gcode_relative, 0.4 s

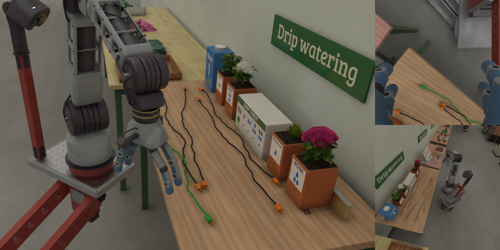R 82 -420 258, 0 0 -100, 0 100 0, 126, tips 18 -74 147, 18 74 147, -18 74 147, -18 -74 147. Base. Camera -491 -859 777, 76 45 -47, 52 -85 4

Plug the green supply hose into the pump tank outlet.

G91 G1 X-2.0 Y0.1 Z-30.9
